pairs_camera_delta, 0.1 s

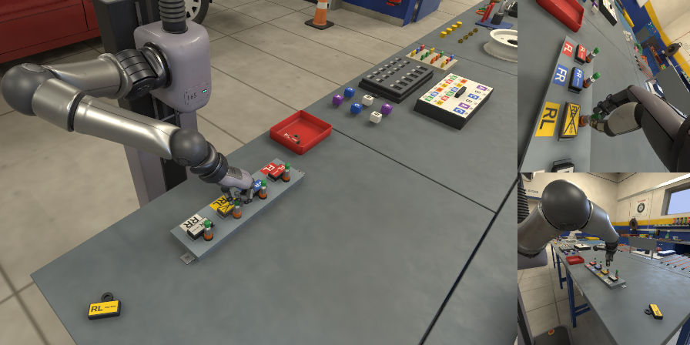R -48 63 815, -5 74 68, 97 -12 19, 7, tips 13 27 105, 20 47 106, 5 46 107, -9 34 55. Base. Camera 1524, 4 -74 -68

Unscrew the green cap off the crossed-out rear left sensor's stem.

position x=+0 y=+0 z=+0 grip=-7 thumb thumb_x=+0 thumb_y=+6 thumb_z=-2 index index_x=-1 index_y=-2 index_z=-2 middle middle_x=+0 middle_y=-3 middle_z=-3 ring ring_x=+0 ring_y=+0 ring_z=+0 | base forward=+0 left=+0 turn_left=+0.0
